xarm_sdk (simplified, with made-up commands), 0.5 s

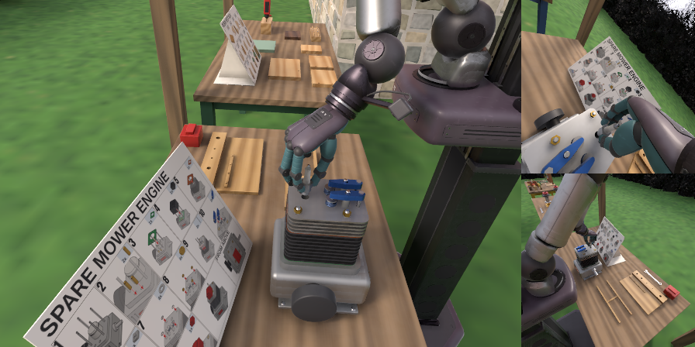R 378 281 251, 0 0 -100, 91 42 0, 15, tips 15 32 124, 24 62 126, 6 62 125, -10 43 56, -22 42 51. Base. Camera 444 781 628, 3 -81 -59, -100 -5 3
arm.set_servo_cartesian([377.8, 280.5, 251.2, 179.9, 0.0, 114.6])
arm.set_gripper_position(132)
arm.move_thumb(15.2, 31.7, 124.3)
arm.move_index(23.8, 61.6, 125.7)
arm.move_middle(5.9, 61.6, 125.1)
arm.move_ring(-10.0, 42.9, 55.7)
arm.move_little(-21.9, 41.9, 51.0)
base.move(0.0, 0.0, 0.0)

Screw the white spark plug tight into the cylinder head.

arm.set_servo_cartesian([377.1, 280.0, 246.0, 179.9, 0.0, 114.6])
arm.set_gripper_position(0)
arm.move_thumb(16.5, 46.5, 119.9)
arm.move_index(22.8, 53.2, 122.5)
arm.move_middle(6.3, 54.1, 122.3)
arm.move_ring(-10.1, 43.1, 55.5)
arm.move_little(-21.6, 41.9, 51.1)
